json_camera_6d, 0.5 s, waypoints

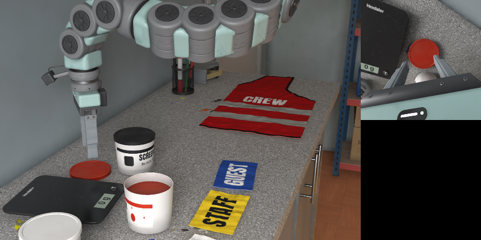R -214 62 1194, 1 94 34, -32 -32 89, 67. Base. Camera 539, 0 -94 -34
{"arm": {"position": [-0.214, 0.062, 1.194], "rotation": [-0.947, 0.119, -0.299, -0.322, -0.322, 0.890], "gripper": 0.067}, "base": [0.000, 0.000, 0.000]}

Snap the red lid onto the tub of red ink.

{"arm": {"position": [-0.219, 0.082, 1.211], "rotation": [-0.925, 0.134, -0.356, -0.381, -0.316, 0.869], "gripper": 0.110}, "base": [0.000, 0.000, 0.000]}
